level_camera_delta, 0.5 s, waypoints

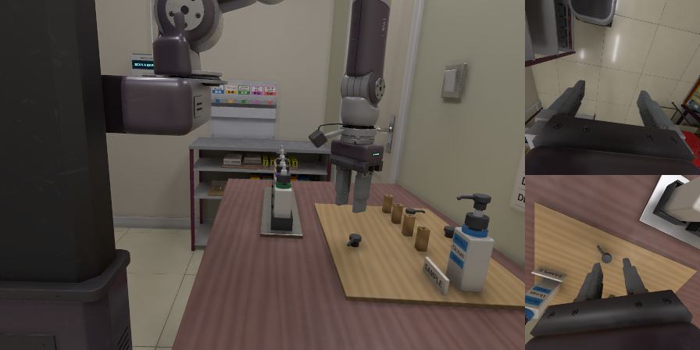R 186 212 621, 0 100 0, -51 1 86, 37. L -567 38 991, 0 100 0, -100 0 -1, 94. Base. Camera 310, 1 25 97, 100 -4 0

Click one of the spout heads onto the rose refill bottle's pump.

R517532492500453501500 L499500500 B500499500
